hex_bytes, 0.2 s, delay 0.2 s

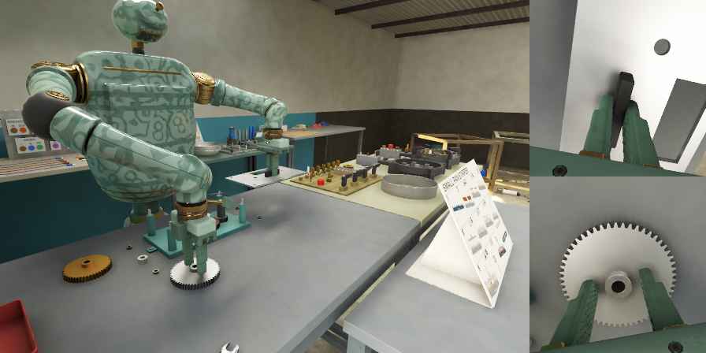R -155 370 591, 0 100 0, 72 0 -70, 42. L 30 256 1004, 0 100 0, -72 1 69, 11. Base. Camera 399, 0 26 96, 100 -1 0

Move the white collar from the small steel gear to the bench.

8127EA7548008008009EB800800800800800800FF1800800800
